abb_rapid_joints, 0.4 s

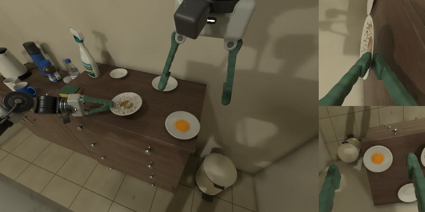R joints 167 -2 -100 93 -74 49 -173, 433 32 1255, 0 0 -100, 0 100 0, 124. L joints 19 50 18 101 -62 30 124, 518 376 1000, 49 -85 -19, -10 17 -98, 1. Torso joints 455. Camera 194 27 1446, 65 23 -73, 33 -94 0
T_ROB_R: MoveAbsJ [167.2,-1.7,-100.2,93.3,-74.1,48.8,-172.6], vmax, fine, tool0;
T_ROB_R: g_MoveTo 124.0;
T_ROB_L: MoveAbsJ [19.4,50.3,17.5,101.3,-61.9,30.5,124.4], vmax, fine, tool0;
T_ROB_L: g_MoveTo 1.2;
Set_torso [454.9];

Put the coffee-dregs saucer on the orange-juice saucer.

T_ROB_L: MoveAbsJ [20.8,50.0,16.6,102.9,-62.1,29.5,125.8], vmax, fine, tool0;
T_ROB_L: g_MoveTo 0.0;
